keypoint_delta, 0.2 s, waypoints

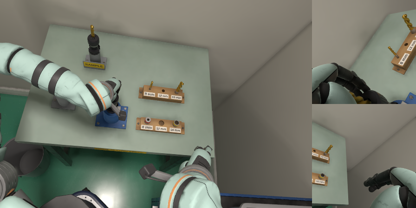R 169 520 81, 0 100 0, 67 0 75, 81, tips 13 -10 103, 18 89 104, 3 90 105. L -16 690 323, 1 100 0, -29 0 -96, 35, tips 12 -15 104, 18 -62 105, 3 -62 105. Base. Camera 875, 17 90 40, 98 -18 0

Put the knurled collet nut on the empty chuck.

R499500499501499501501499501 L500514500505500513497501486t501479495i499514497m501508498 B501500499
